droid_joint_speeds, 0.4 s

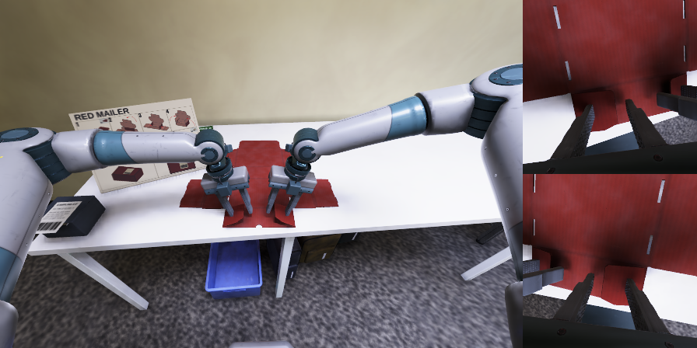R joints 107 29 -119 114 100 -53 79, 539 -67 36, 0 22 -98, -2 -98 -22, 55. L joints 91 32 -96 113 90 -71 79, 541 60 35, 0 -22 -97, -1 -97 22, 55. Torso joints 540. Base. Head -1 41. Camera 140 -2 543, 75 -2 -66, -2 -100 0

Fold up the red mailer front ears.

[0.10, 0.20, 0.02, 0.07, 0.11, -0.11, -0.16, 0.57, 0.08, 0.19, 0.06, 0.06, 0.13, -0.08, -0.14, 0.57, 0.002, 0.000, 0.000, 0.000, 0.00, 0.00]
